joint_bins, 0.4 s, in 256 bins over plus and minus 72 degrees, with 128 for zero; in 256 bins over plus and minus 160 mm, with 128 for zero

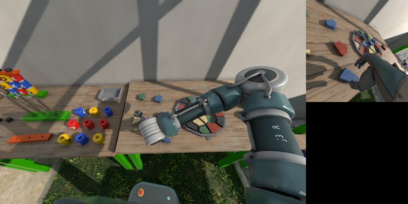R joints 97 16 -113 132 64 -104 155, 370 -16 54, 0 -1 -100, 80 -60 0, 48, tips 15 15 124, 24 78 126, 6 78 125, -10 40 66, -21 39 59. Torso joints 613. Base. Camera 131 11 552, 66 10 -74, 15 -99 0

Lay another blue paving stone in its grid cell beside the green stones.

126 125 128 127 127 127 130 128 128 128 128 128 128 128 128 128 128 128 128 128 128 128 128 128 128 128 128
